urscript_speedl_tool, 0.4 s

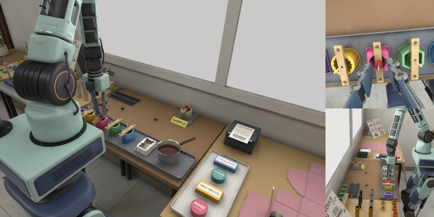R -269 544 860, 1 100 0, 91 -1 -40, 30. Base. Camera 634, 1 52 86, 100 -3 0

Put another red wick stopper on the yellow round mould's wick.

speedl(in_tool([0.039, -0.035, -0.095, 0.00, 0.00, 0.00]), a=5)
rq_move(185)
set_base([0.000, 0.000, 0.000])
